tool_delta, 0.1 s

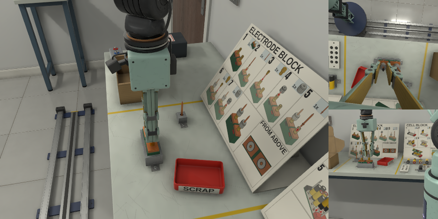R -39 469 505, 0 100 0, -14 0 99, 25. Camera 574, -1 62 78, 100 1 0

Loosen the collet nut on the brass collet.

R500500499500500460475
